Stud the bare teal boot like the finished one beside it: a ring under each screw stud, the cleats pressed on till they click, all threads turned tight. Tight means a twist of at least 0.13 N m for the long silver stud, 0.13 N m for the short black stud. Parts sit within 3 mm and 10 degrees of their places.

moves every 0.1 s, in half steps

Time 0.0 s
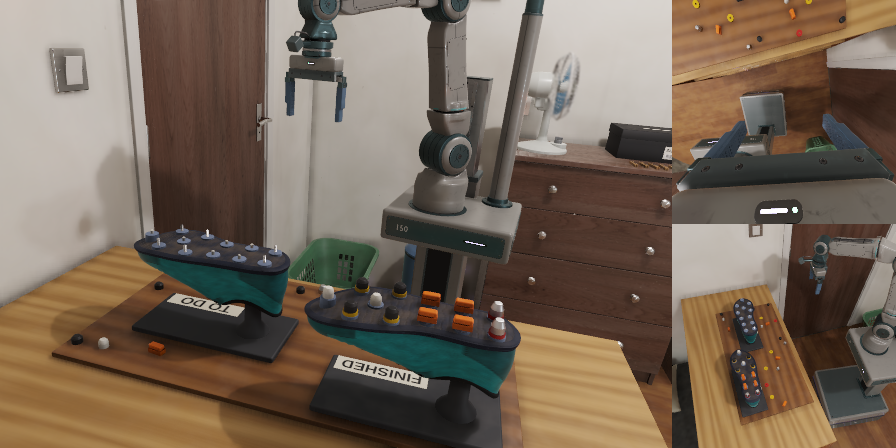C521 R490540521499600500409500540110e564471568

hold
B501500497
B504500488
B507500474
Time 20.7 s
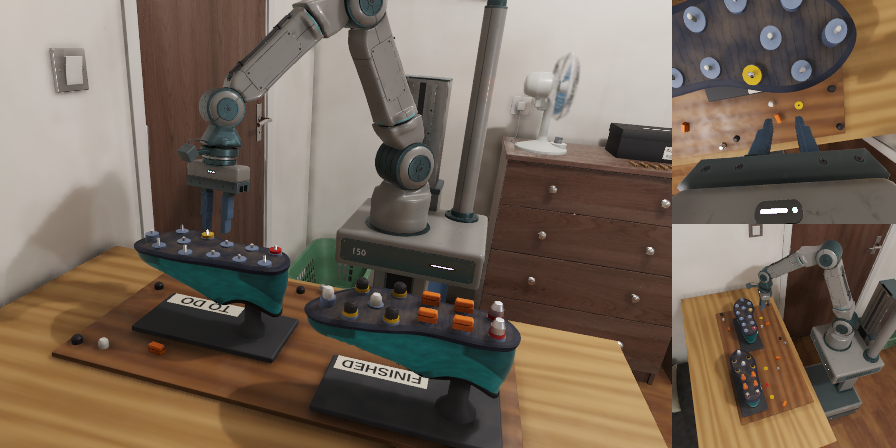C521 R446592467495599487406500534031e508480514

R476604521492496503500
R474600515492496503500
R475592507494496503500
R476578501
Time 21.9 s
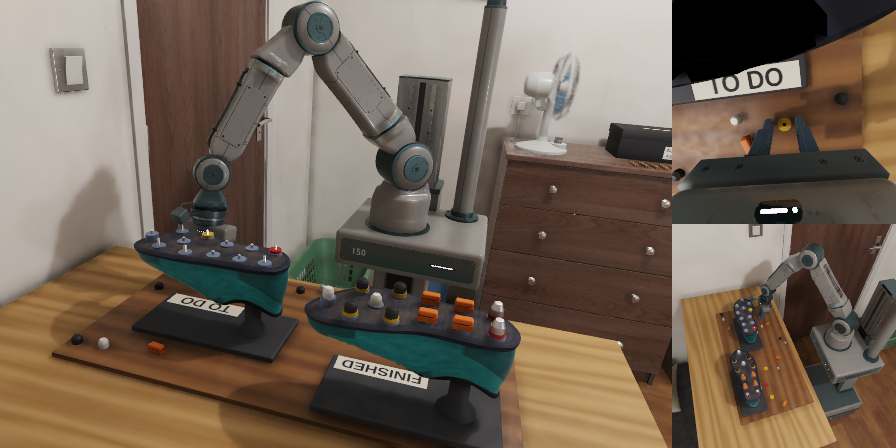C521 R438622469493598480405500530031e486494511

R498512500
hold
R500502500
R500502500500500500469
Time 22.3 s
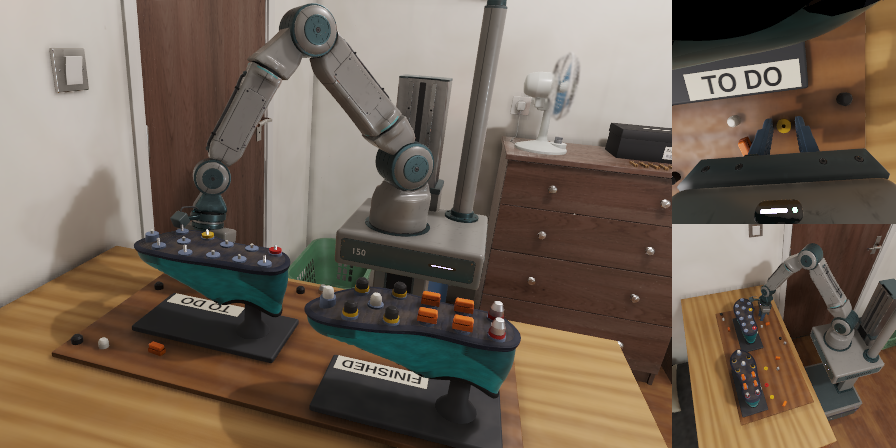C521 R438623469493598480405500530031e485495511

hold
R500500500
hold
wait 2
R502466504
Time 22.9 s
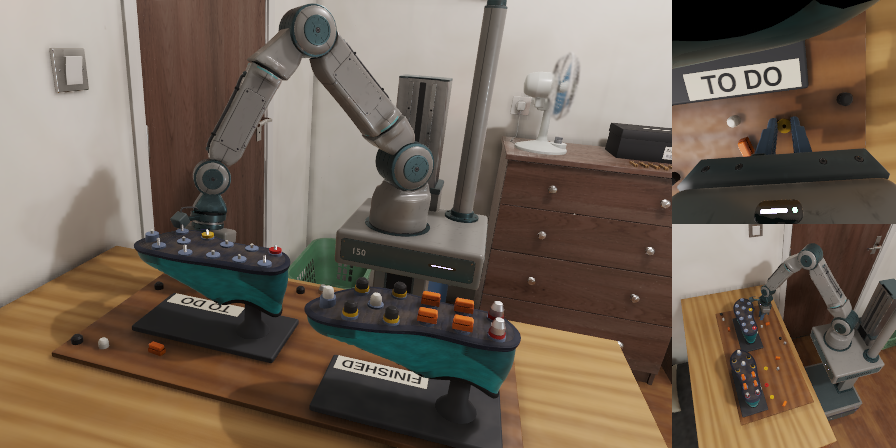C521 R438624469493598480405500530019e485495511

R505428505
R505398505500498500500
R502386502
R499378494502498498500
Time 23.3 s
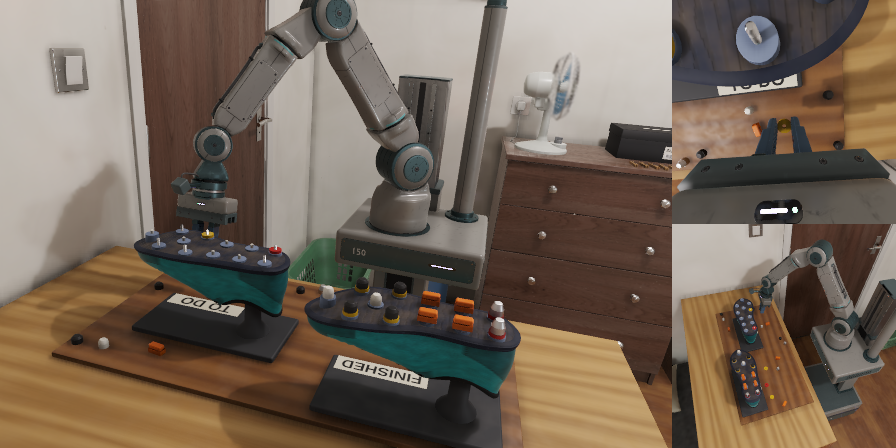C521 R439604470493598480405500530019e497485515

R498376486
R495386474
R492400465500500500500
R488426453
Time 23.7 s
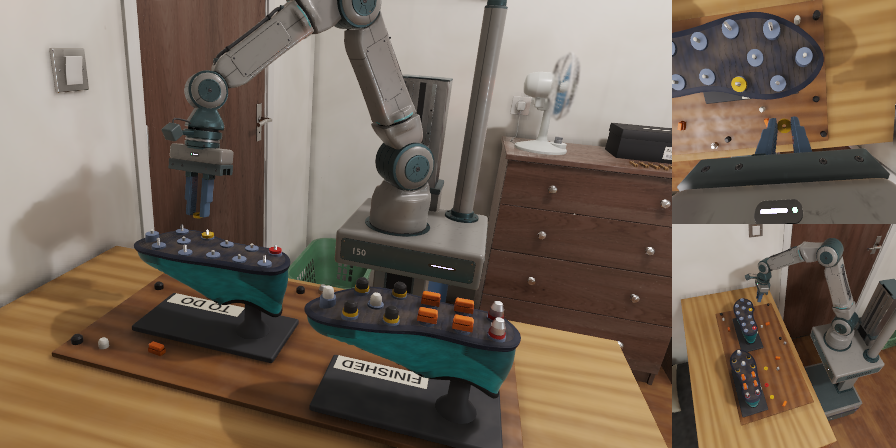C521 R438582466494598480404500529019e507479517

R487452443
R484482439500502500500
R487502443
R494508465498502500500
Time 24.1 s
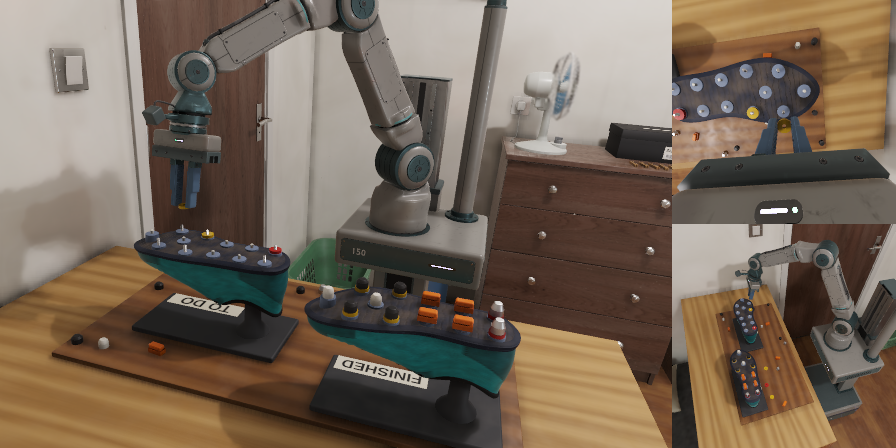C521 R435573453494598481405500530019e504482512

hold
R500500500
hold
R500502498
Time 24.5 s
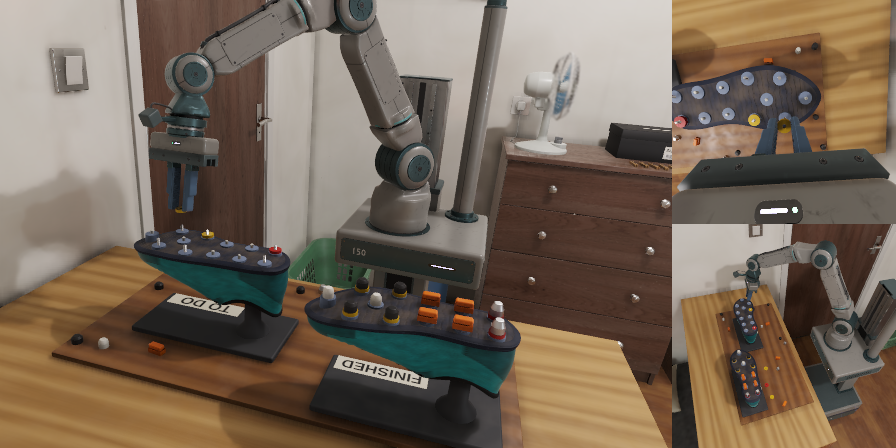C521 R435574451494598480405500531019e504482511

R500514500
R498528500
R498530500
R500524500
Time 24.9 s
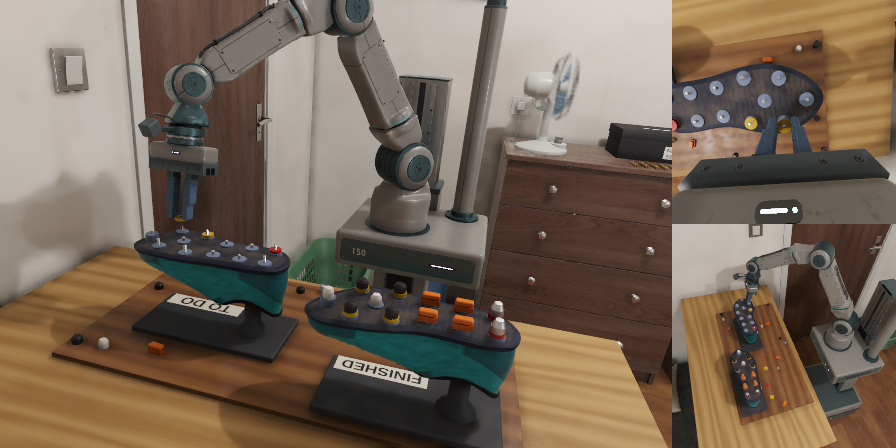C521 R434579451494598480405500531019e502483511

R502520500
R500518500
R498516500
R500514500
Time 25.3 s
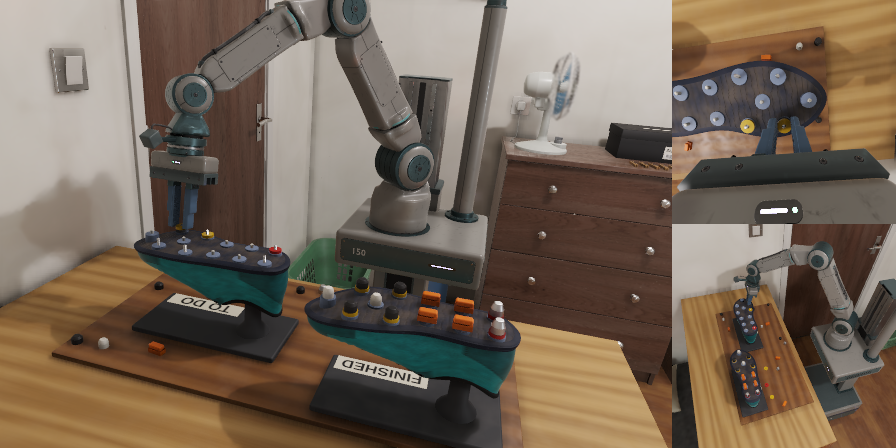C521 R434583451494598480405500531019e501484510

R500508500
hold
hold
R500502500500500500510
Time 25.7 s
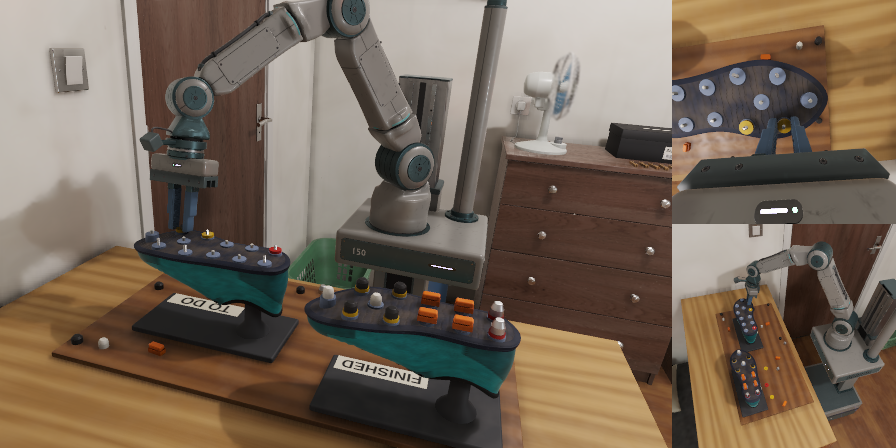C521 R434583451494598480405500531019e501484510

R500502500500500500508
hold
hold
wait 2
R508474501502500500500
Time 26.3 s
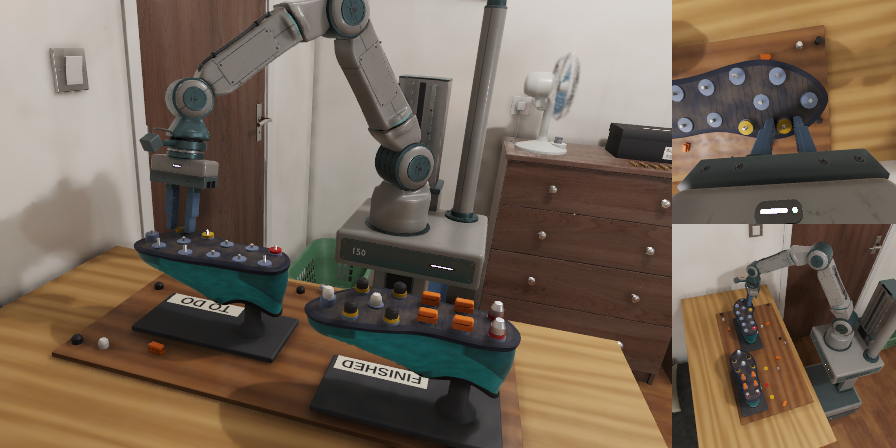C521 R434584451494598480405500531027e500484510

R520450501506500499500
R543446503506498499500
R565460502506498497504
R587480501508498497500
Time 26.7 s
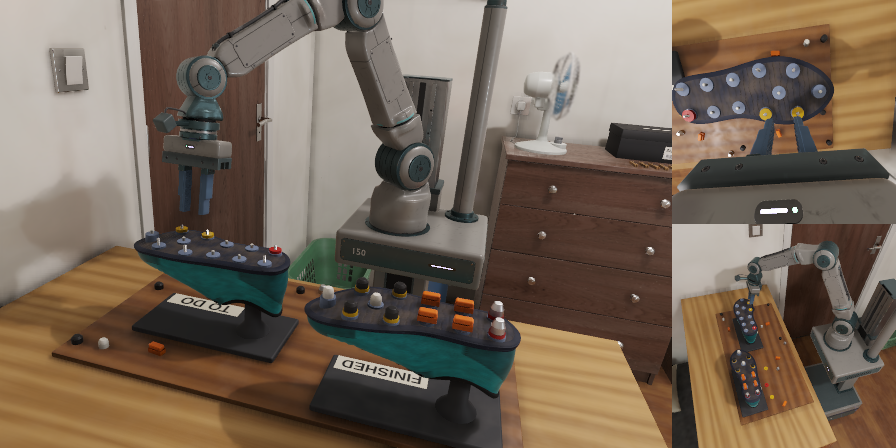C521 R443574452495599484405500530031e509480512

R601498499508498497500
R612514494508498497500
R616528493508496497500
R618540489508496497500
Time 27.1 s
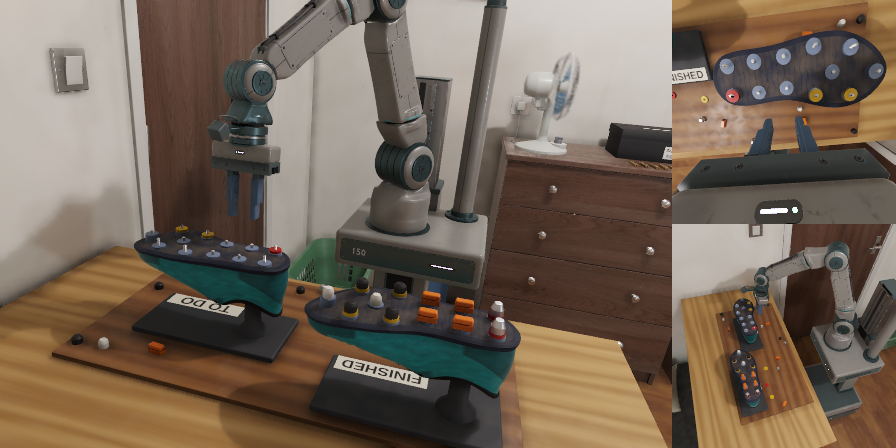C521 R466576451497599489404500528031e521475514

R615548486508496497500
R612558478508492497500
R607564468508490497500
R600570461508490499500
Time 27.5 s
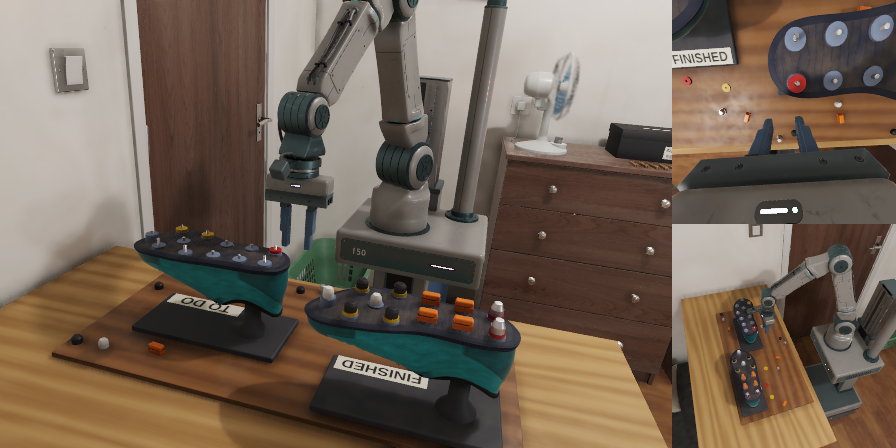C521 R488587448499600494403500524031e525475510

R595574454506488499500
R587578451504488500500
R580580450504488500500
R570580451504488498500
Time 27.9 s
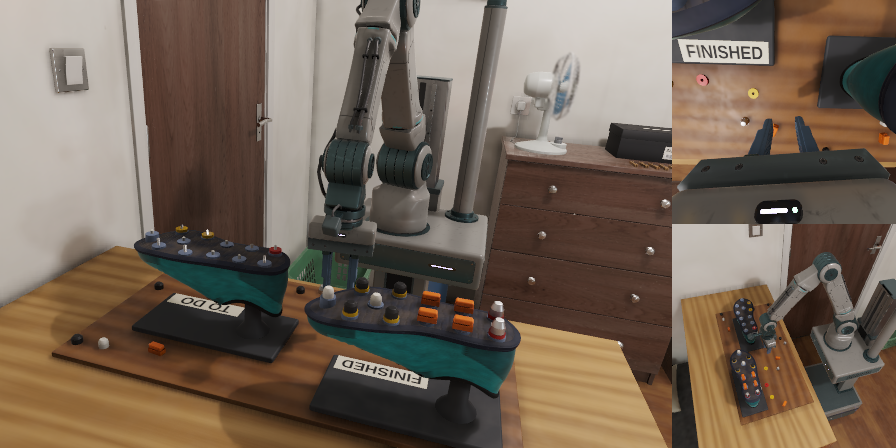C521 R510605437499600499401499514031e525481495

R561578454502488498500e493546424
R546570464500492500500e496542434
R533556474500494500500
R516532486
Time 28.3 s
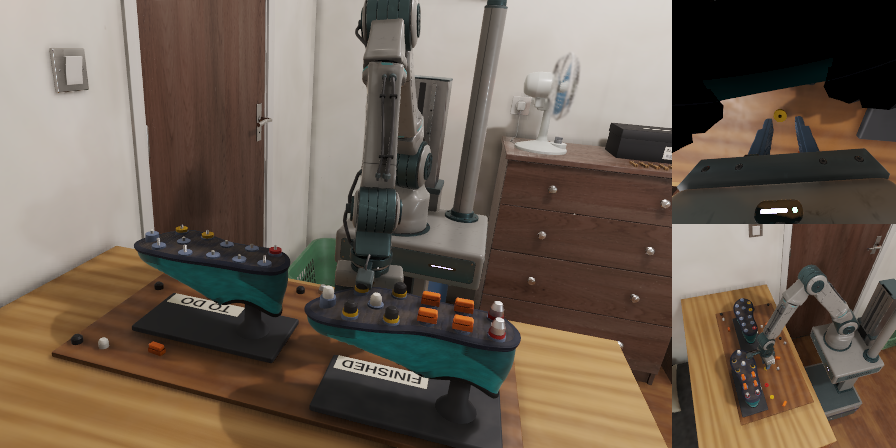C521 R521620428500600500400500507031e524490480

R503512496
hold
hold
hold
hold
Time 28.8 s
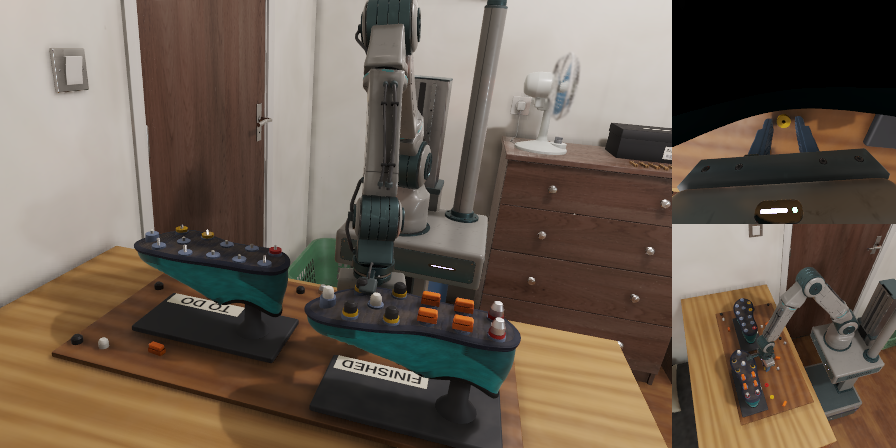C521 R522622428500600500400500507031e524491479

R500506500
R500512500
R500512500
R500506500
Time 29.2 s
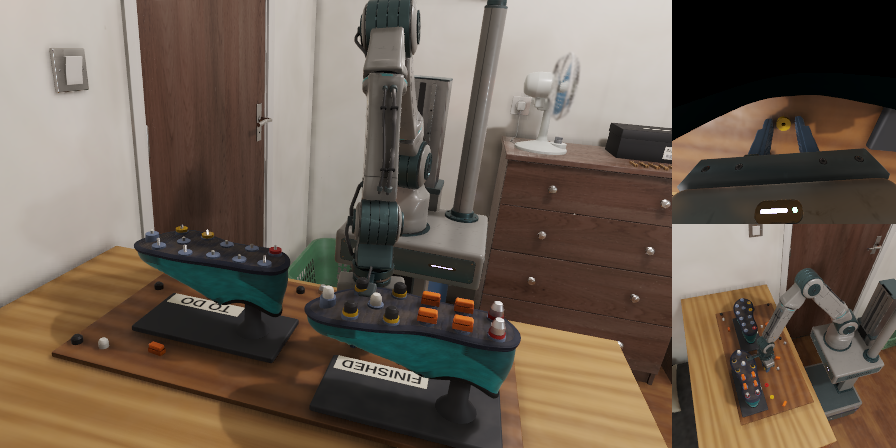C521 R522624428500600500400500507031e524492477

hold
hold
R500500500500500500469
hold
hold
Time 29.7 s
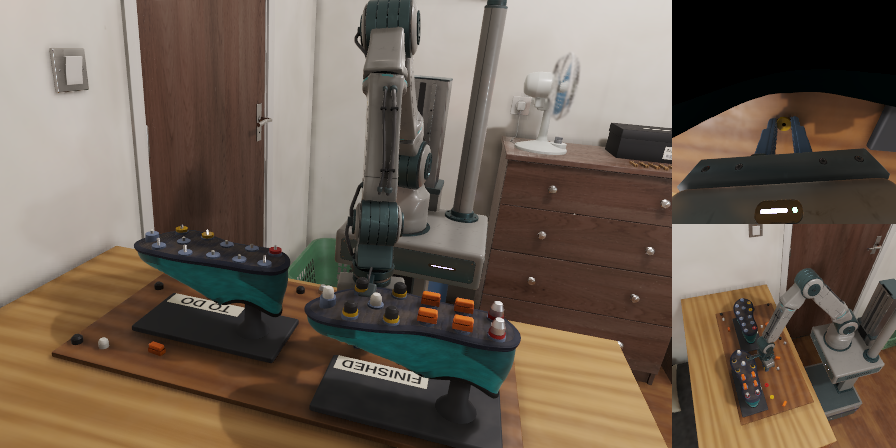C521 R522624428500600500400500507019e524492477

hold
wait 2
R495472505
R487440510498498500500
R477414509
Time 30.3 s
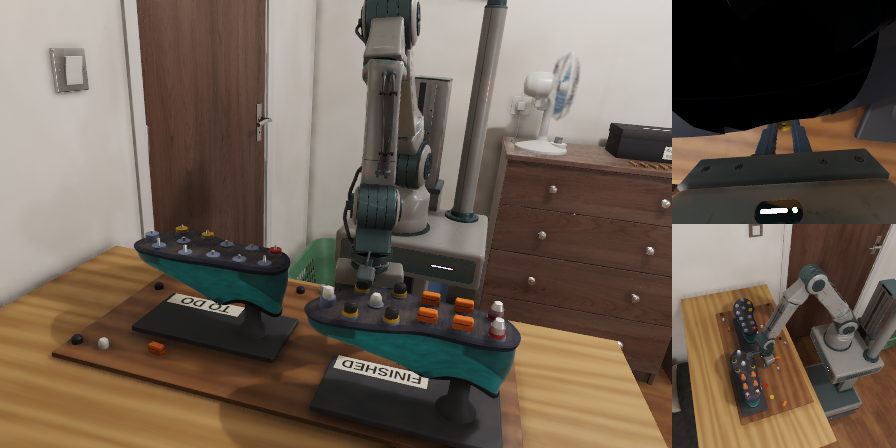C521 R520616429500600499400500506019e524488482

R468402506
R458392499
R447386499500498500500
R435390496
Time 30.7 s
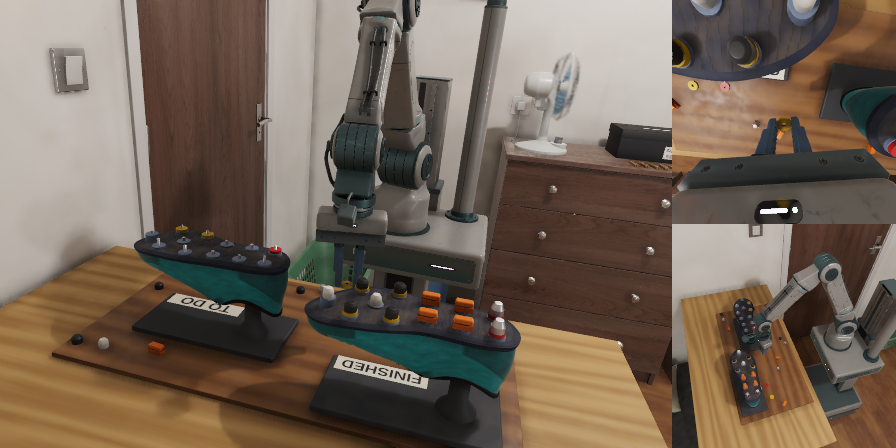C521 R510592429500600499400500505019e525480497

R425398495
R411412495
R399426497
R387448498
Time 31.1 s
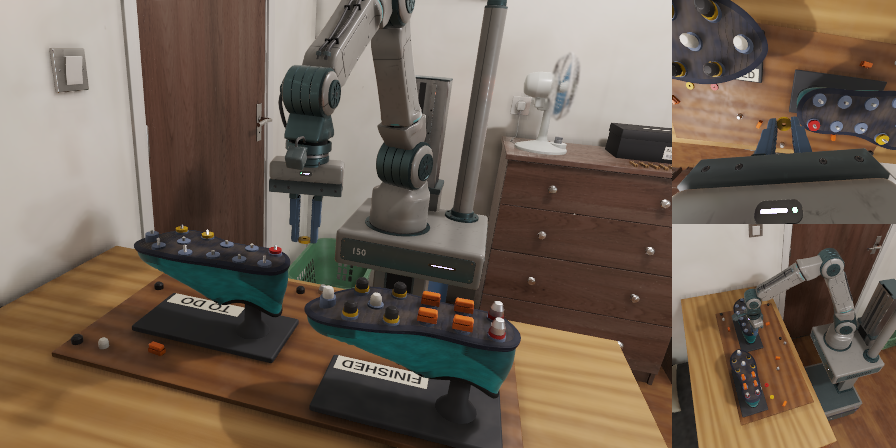C521 R490574428500600499400500505019e522478503

R377468499
R371486502500502500500
R372498506
R378508507
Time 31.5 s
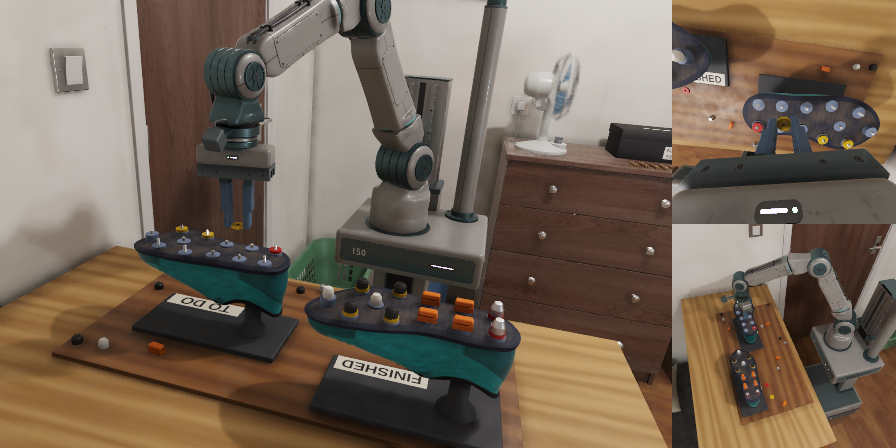C521 R462571429500600499400500506019e511483499

R388514506
R406516506502502500500
R426516507
R460510505
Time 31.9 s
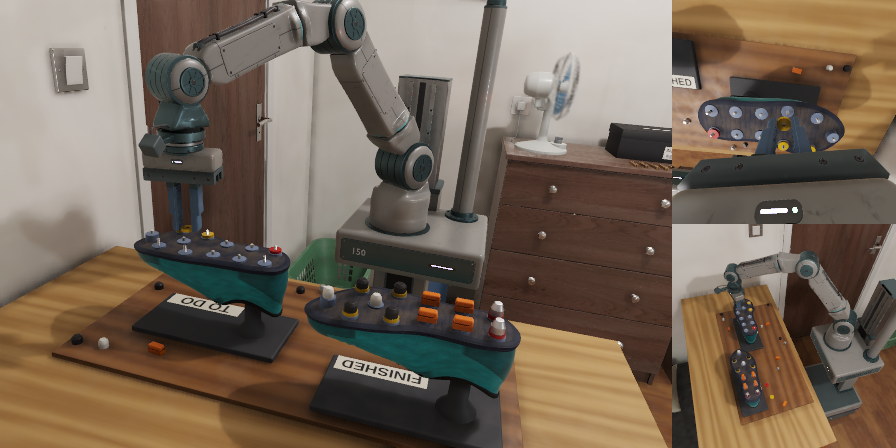C521 R445574430501600500400501507019e499492495

R488502501
hold
hold
R500516498
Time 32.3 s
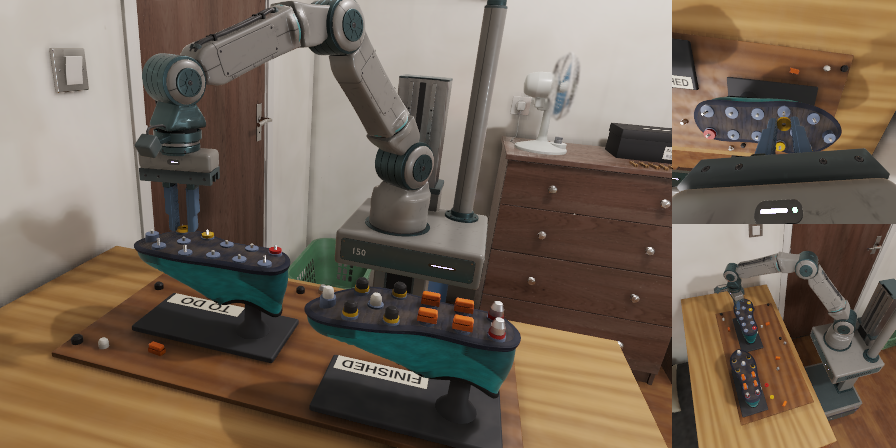C521 R443575430500600500400500507019e498492495

R502528498
R502530498
R502524500
R500520500
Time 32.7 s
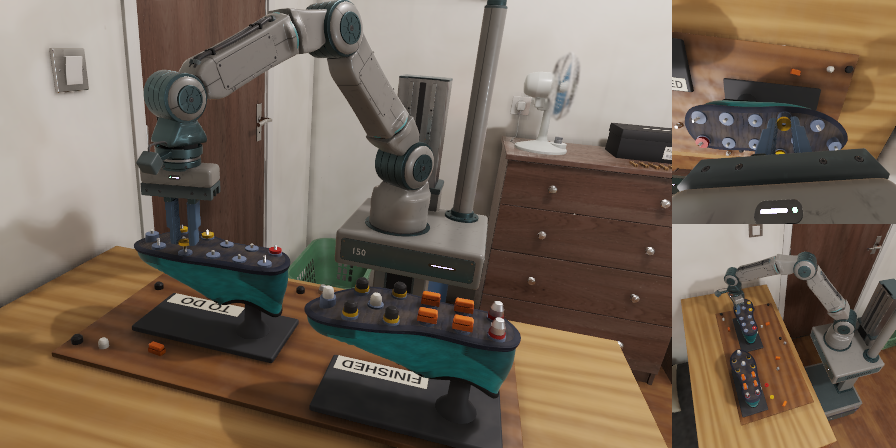C521 R443581430500600500400500507019e497493493

R500518500
R500516500
R500514500
R500508500
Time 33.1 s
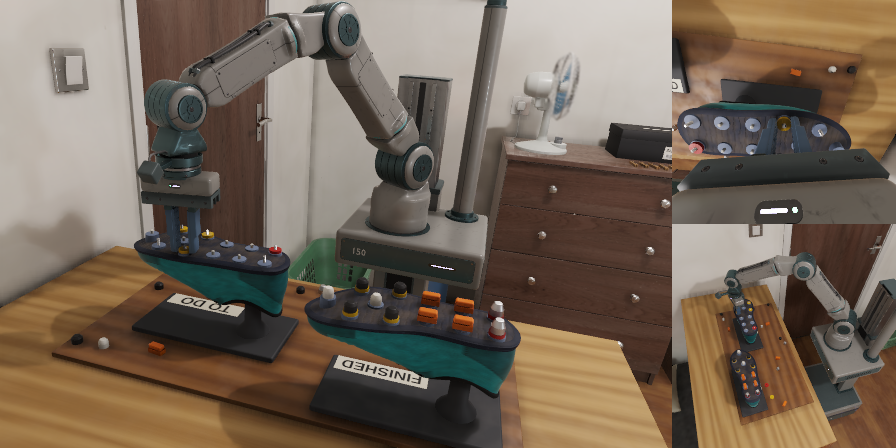C521 R443584430500600500400500507019e497494493

R500504500
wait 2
R500500500500500500510
R500500500500500500508
hold
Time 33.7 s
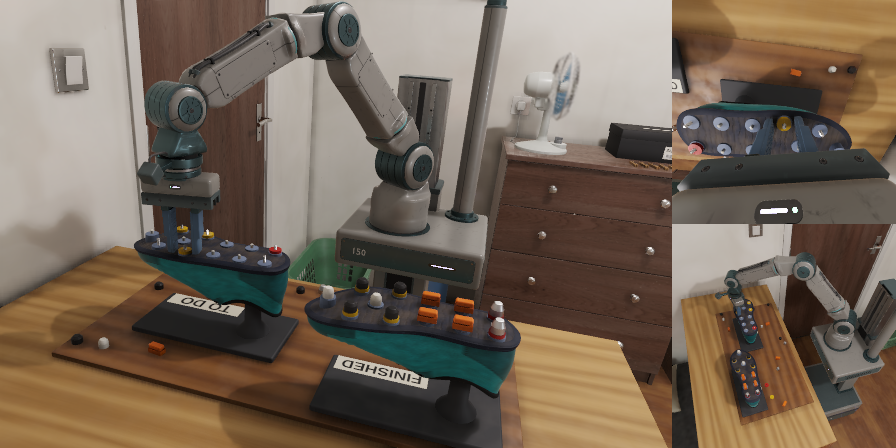C521 R443584429500600500400500507027e497494493

hold
hold
hold
R512480500
R526460499498502500500
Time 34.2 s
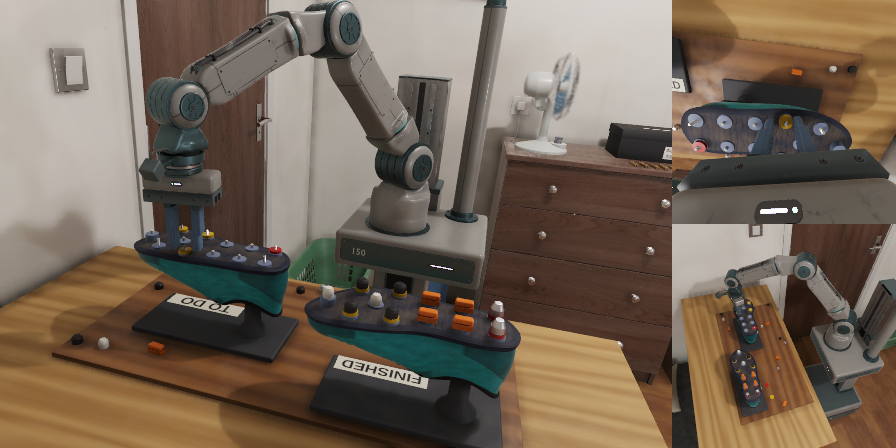C521 R444583430500600500400500507027e497494493

R548450498
R566452498498504500504
R586462497496504500500
R602472495494504501500
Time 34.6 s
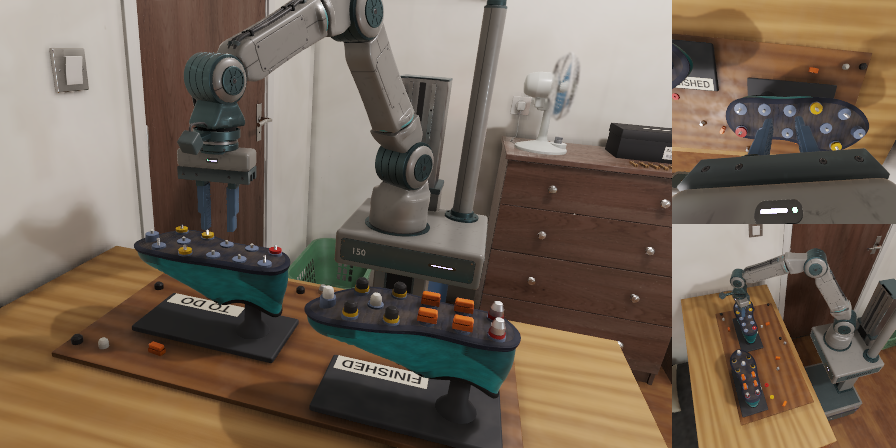C521 R460572429500600497400500510031e507485498

R612486496494506501500
R616500493494506501500
R620514493492506501500
R620526493492506501500
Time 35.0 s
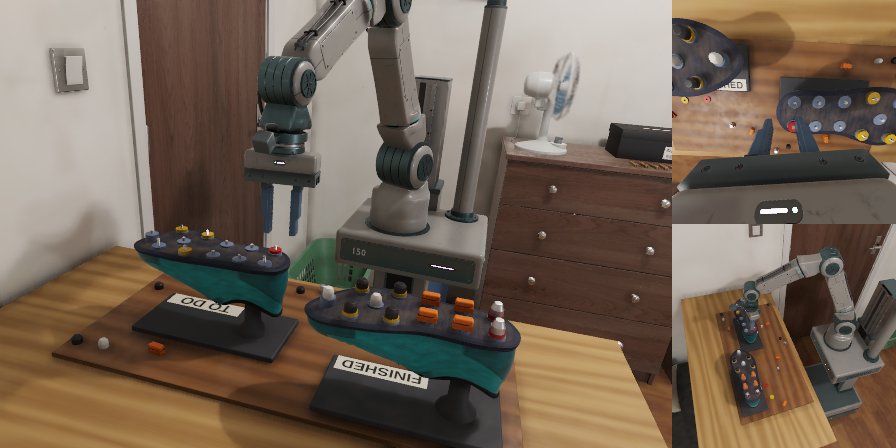C521 R483572428498600492401499514031e521478504

R618538493490506501500
R614550492490506501500
R609562488490506501500
R605570487488506501500
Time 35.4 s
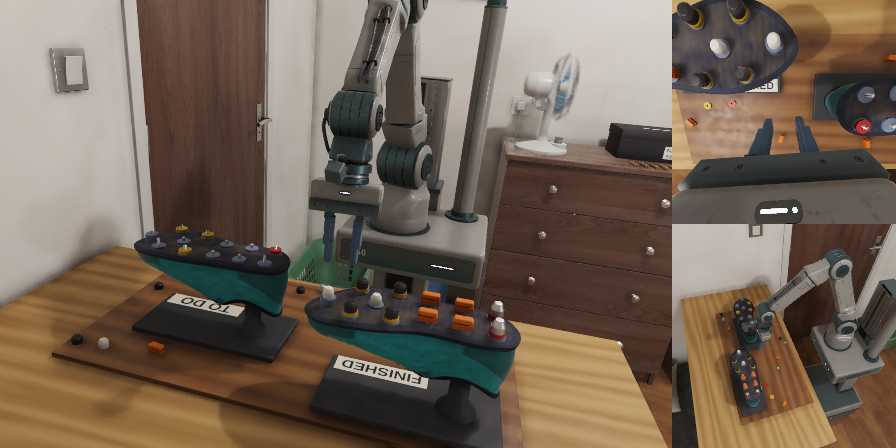C521 R511585426496599484402499519031e530475505

R599578484488506501500
R593582484488506501500
R586586479490506501500
R580586476490504503500
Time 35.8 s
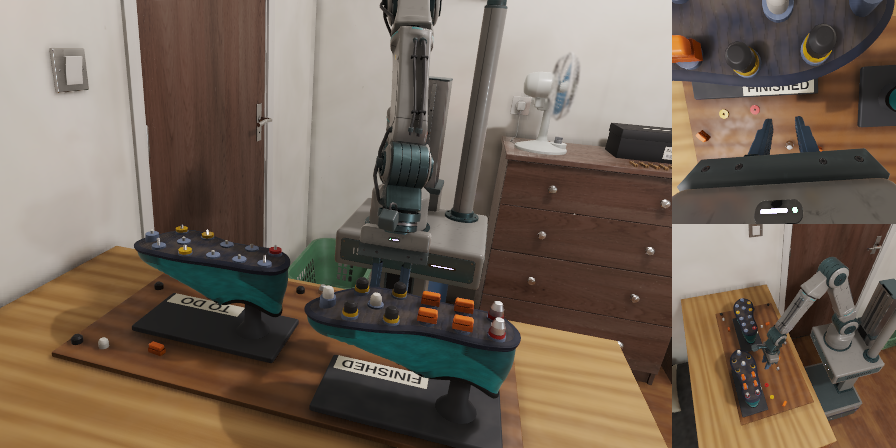C521 R530603422494597476403500523031e535478496

R571582473490502503500
R561576472492502501500
R545566472
R529552474498500500500
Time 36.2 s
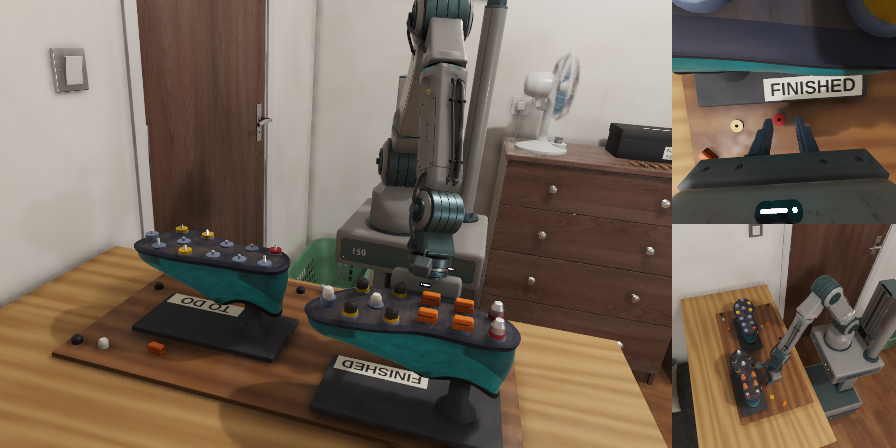C521 R543619416493596472403500524031e546486481

R514528484
R505508495498500500500
R500500500
hold
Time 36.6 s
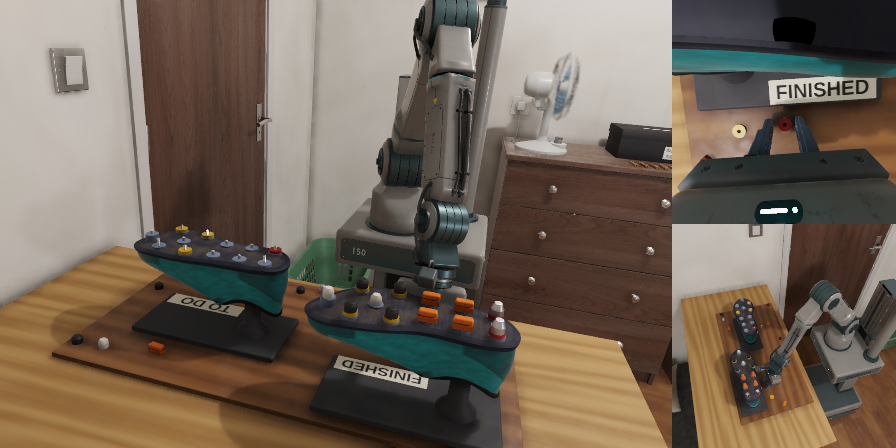C521 R544621415493596472403500524031e549489477

hold
R500506500
R500514500
R500512500
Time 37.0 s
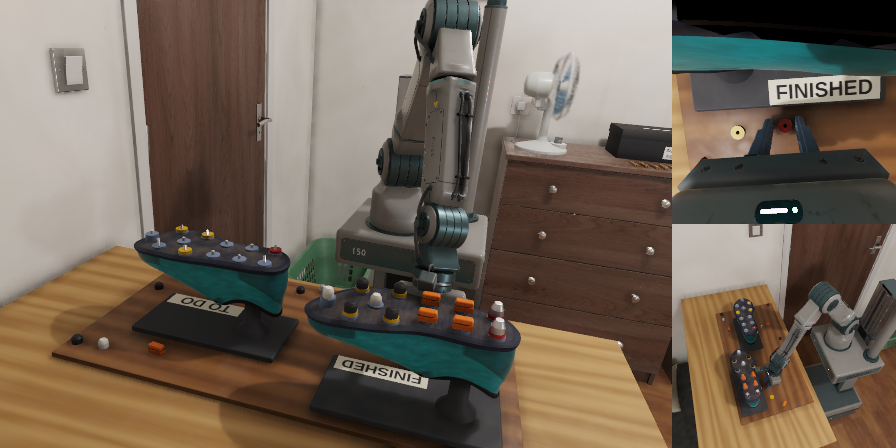C521 R544623415493596472403500524031e549490476

R498506500
hold
hold
R500500500500500500469
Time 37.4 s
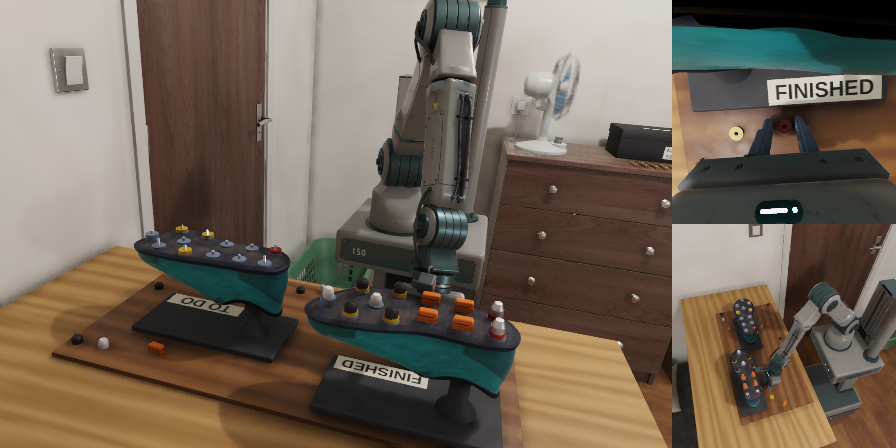C521 R544623415493596472403500524030e549490475

hold
hold
hold
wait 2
R495472507498502500500
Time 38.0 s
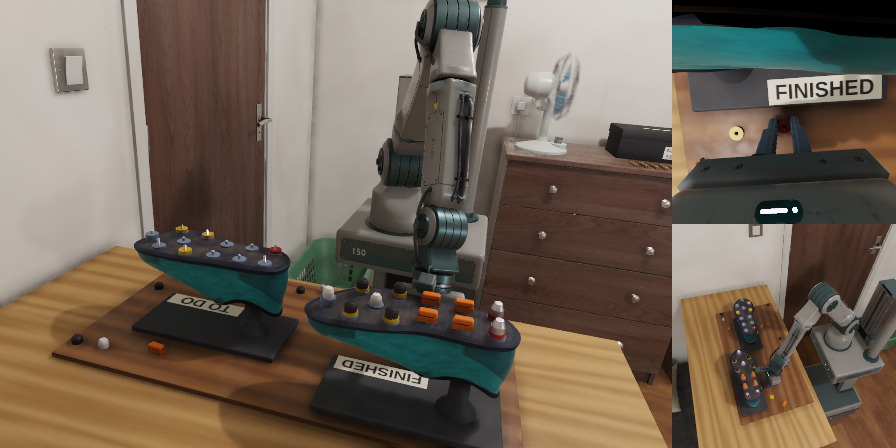C521 R544623415493596472403500524018e549490475

R486442514498504500500
R470424520498506500500
R454420522
R440416520500502500500
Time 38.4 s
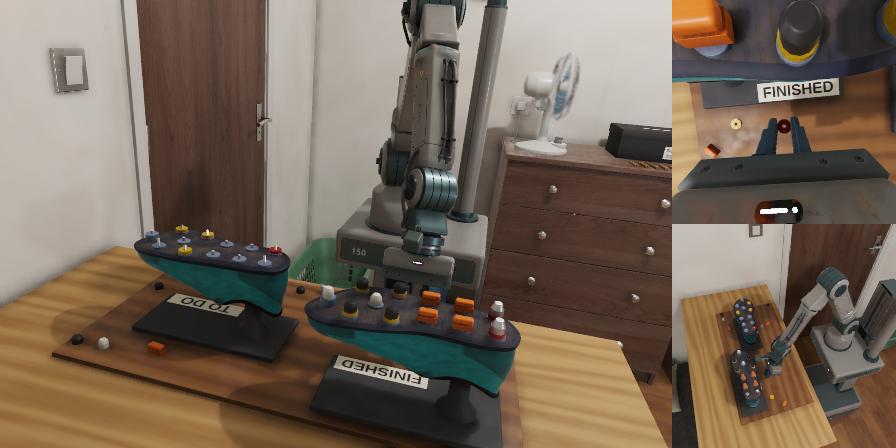C521 R536606419492595470404500527018e544482488

R426414519500502500500
R415416515
R408418509502498500500
R402422506
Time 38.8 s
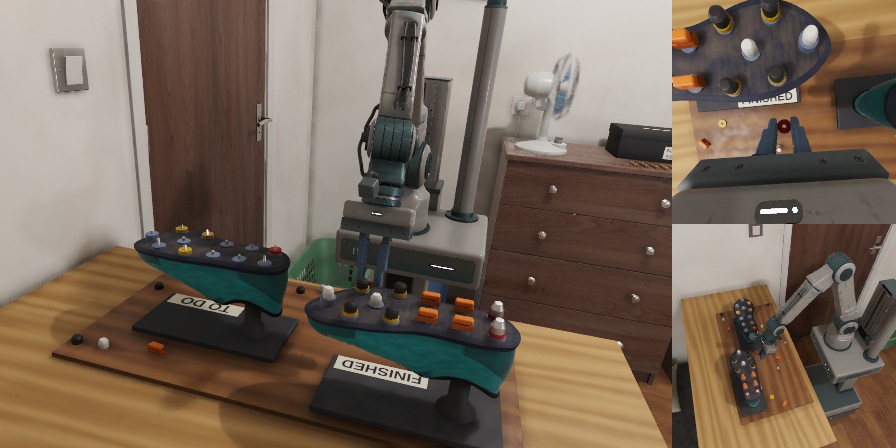C521 R517588422492595471404500527018e535475504

R396426505502498500500
R394436503502498500500
R393448501500496500500
R397464501500496500500
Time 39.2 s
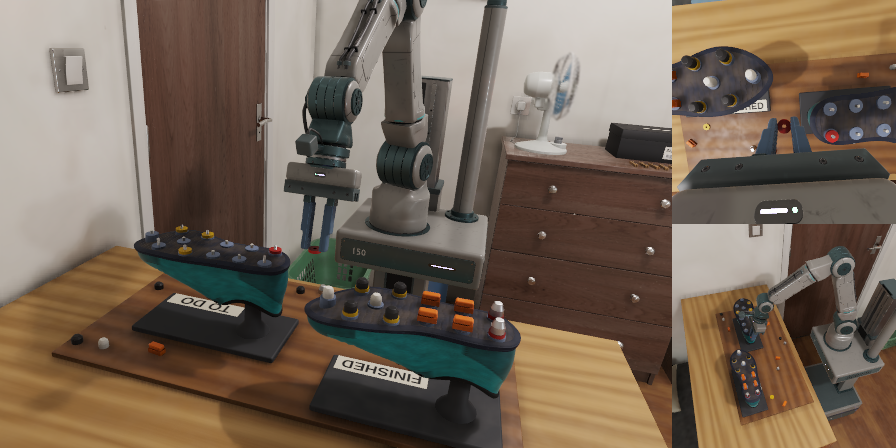C521 R494575422492595471403500525018e529474509

R402478504
R414492505
R432500506500498500500e463512495
R462502505
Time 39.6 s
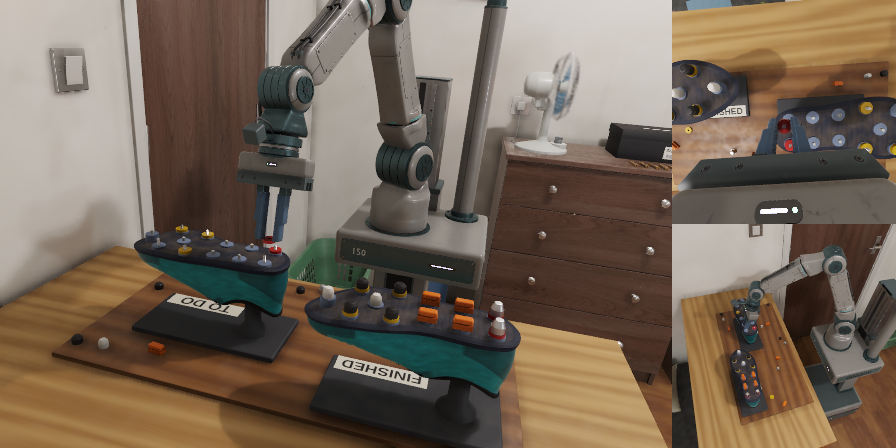C521 R479574423493596472403500524018e522477508

R486500502
hold
hold
R502516500
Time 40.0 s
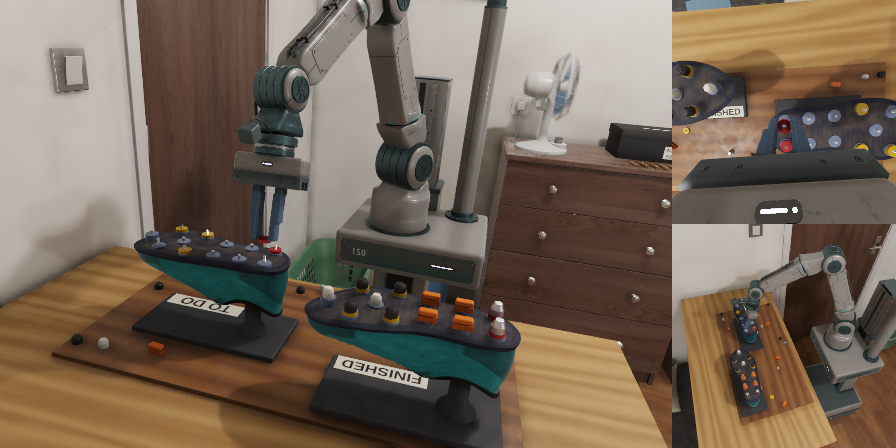C521 R477574423493596471403500524018e521477508

R502528500
R500530498
R500524500
R500520500
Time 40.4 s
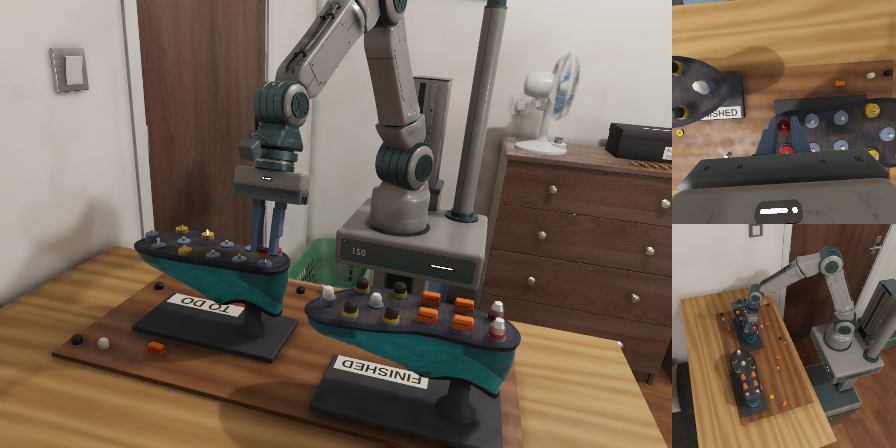C521 R477579423493596471403500524018e519478506

R500518500
R502518500
R500514500
R500508500
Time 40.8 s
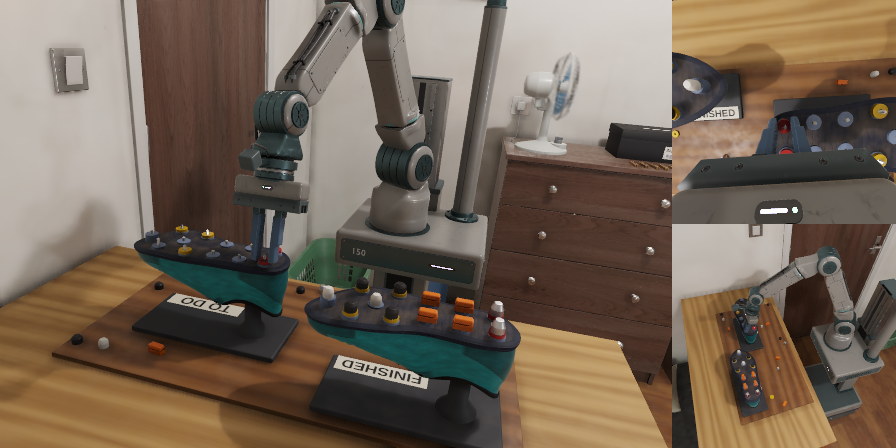C521 R477583423493596471403500524018e518479504

hold
hold
R500502500500500500510
R500502500500500500509
hold
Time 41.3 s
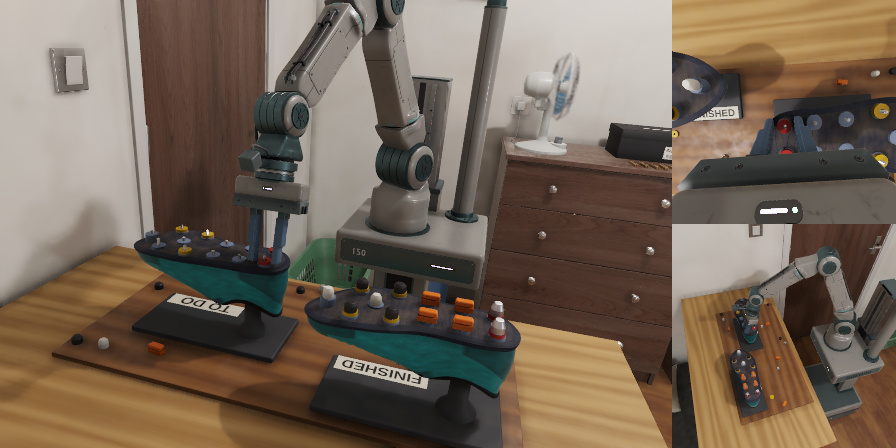C521 R477583423493596472403500524028e518479504

hold
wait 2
R510480499
R522460499500498500500
R542452499500496500500
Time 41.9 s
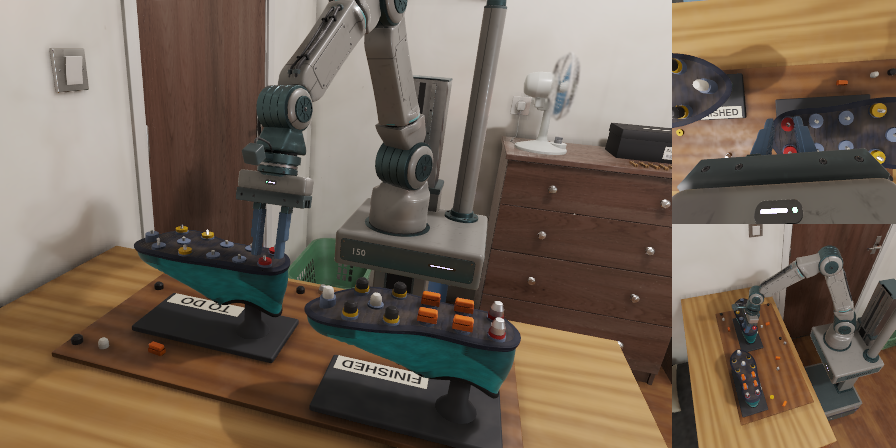C521 R479579423493596471403500523027e520478506

R558458497502496500504
R576474494502496500500
R590490495502496500500
R600508495502496500500
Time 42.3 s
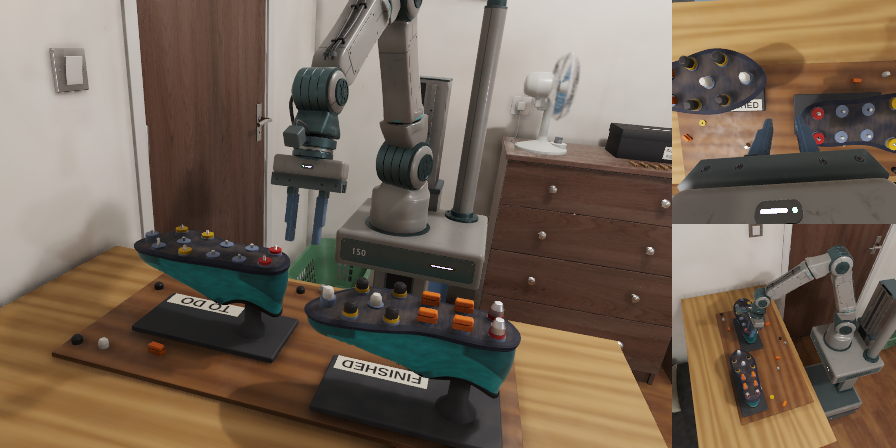C521 R495573422494596472402500520031e528474510

R606524495
R610540492504498500500
R612552492506498497500
R610562492506500497500
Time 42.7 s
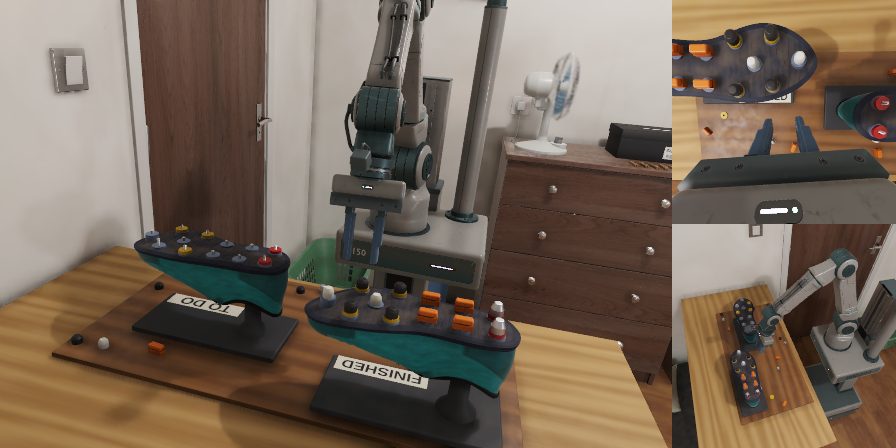C521 R519581421495597475402500519031e534474507

R608568491506502499500
R604576491506502499500
R599580488508502499500
R591582485508504497500
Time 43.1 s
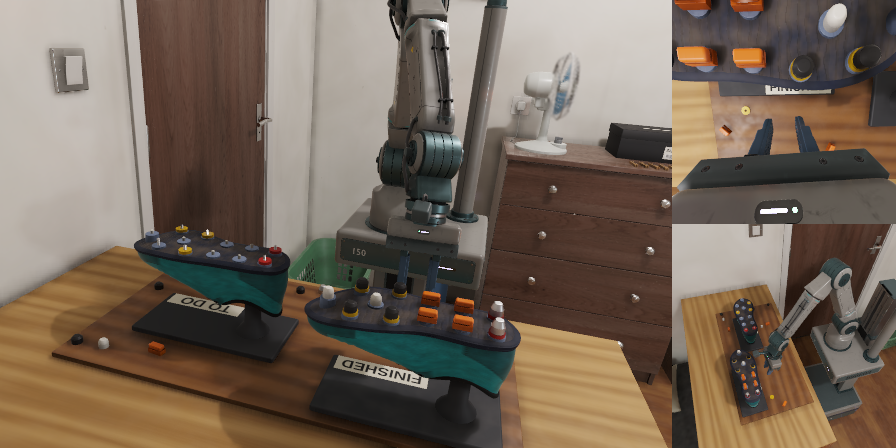C521 R541597419495598480402499520031e539479495

R584582481508504497500
R570578479510504497500
R560574478510504497500
R544566478508504499500
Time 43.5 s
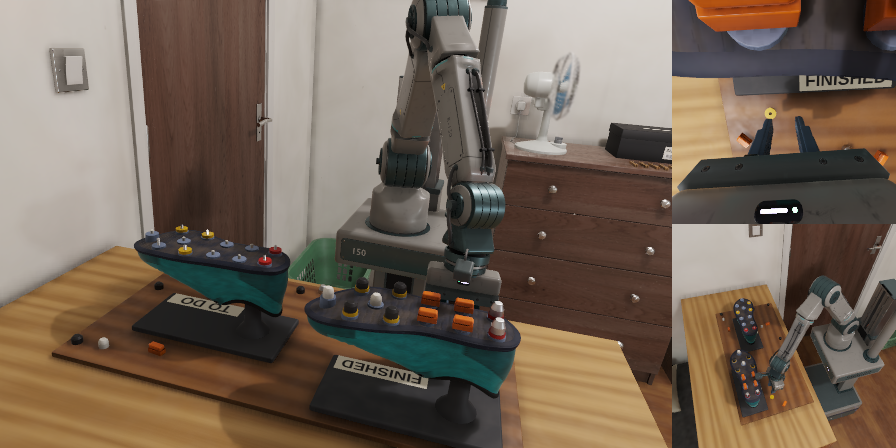C521 R557614415497599487403500523031e545489478

R532552482506502499500
R517528490
R503508496
hold
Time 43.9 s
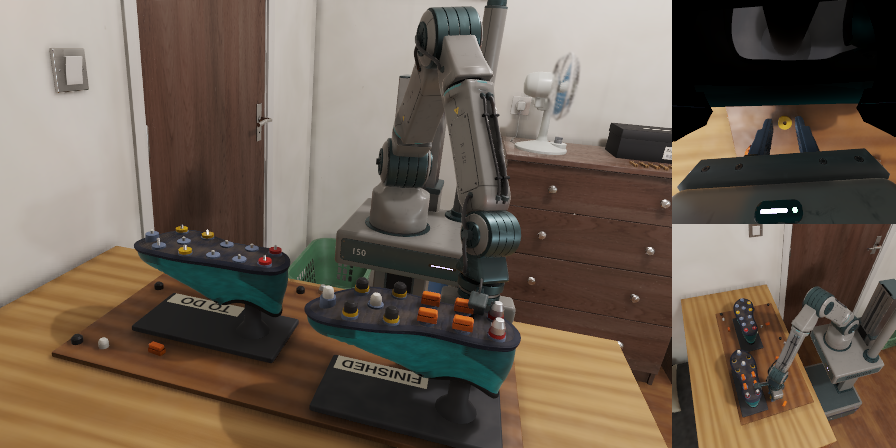C521 R562622412497599490403500524031e548494471

hold
R500506500
R500512502
R500512502
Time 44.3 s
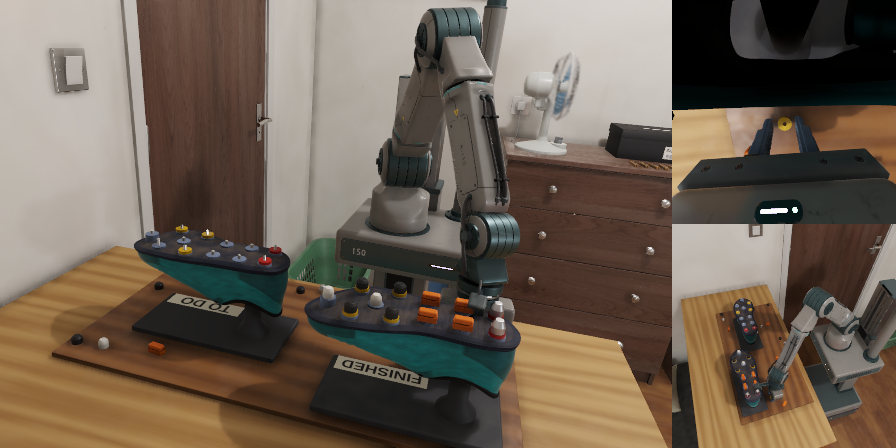C521 R562623412497599490403500524031e548495470

R498508500
hold
hold
R500498500500500500469
